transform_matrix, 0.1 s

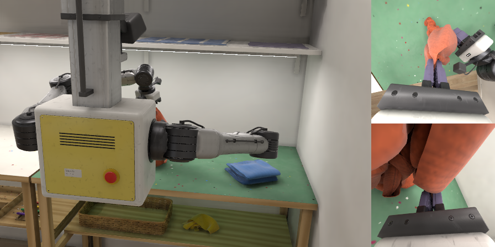R 570 -124 902, 79 46 -41, 57 -30 77, 4. L 515 -29 1042, 32 -6 -94, -43 -90 -9, 4. Base. Camera -984 -388 1456, 95 13 -29, 14 -99 3
right matrix: -0.231 0.570 0.789 0.570 0.836 -0.298 0.460 -0.124 0.497 0.766 -0.408 0.902; gripper: 0.004
left matrix: 0.842 -0.432 0.323 0.515 -0.437 -0.897 -0.061 -0.029 0.317 -0.090 -0.944 1.042; gripper: 0.004
base: 0.000 0.000 0.000

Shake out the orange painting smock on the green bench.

right matrix: -0.224 0.594 0.773 0.562 0.856 -0.259 0.448 -0.123 0.466 0.762 -0.450 0.916; gripper: 0.006
left matrix: 0.762 -0.531 0.372 0.511 -0.552 -0.832 -0.057 -0.014 0.340 -0.162 -0.926 1.046; gripper: 0.000
